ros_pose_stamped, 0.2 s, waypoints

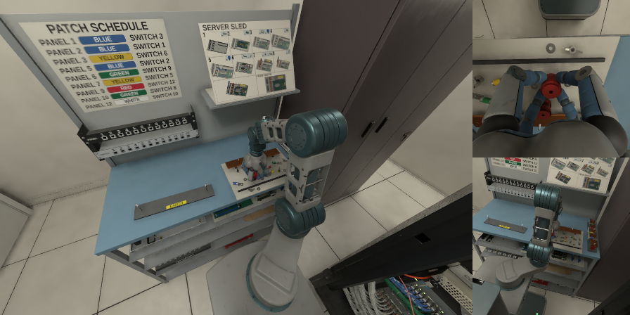R 463 -130 43, 0 0 -100, 71 71 0, 29, tips 0 -25 156, 24 0 156, 0 23 156, -23 0 156. Base. Camera 17 134 675, 67 -25 -70, -35 -94 0
pose: {position: {x: 0.4633, y: -0.1302, z: 0.0425}, orientation: {x: 0.383, y: 0.924, z: -0.001, w: 0.002}}
gripper: {position: 0.0285}
thumb: {thumb_x: 0.0000, thumb_y: -0.0245, thumb_z: 0.1562}
index: {index_x: 0.0238, index_y: 0.0000, index_z: 0.1562}
middle: {middle_x: 0.0000, middle_y: 0.0230, middle_z: 0.1561}
ring: {ring_x: -0.0234, ring_y: 0.0000, ring_z: 0.1562}
base: {forward: 0.0000, left: 0.0000, turn_left: 0.000}

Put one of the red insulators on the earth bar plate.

pose: {position: {x: 0.4640, y: -0.1198, z: 0.0875}, orientation: {x: 0.383, y: 0.924, z: -0.001, w: 0.002}}
gripper: {position: 0.0133}
thumb: {thumb_x: 0.0000, thumb_y: -0.0215, thumb_z: 0.1551}
index: {index_x: 0.0178, index_y: -0.0010, index_z: 0.1532}
middle: {middle_x: 0.0000, middle_y: 0.0180, middle_z: 0.1541}
ring: {ring_x: -0.0174, ring_y: -0.0010, ring_z: 0.1532}
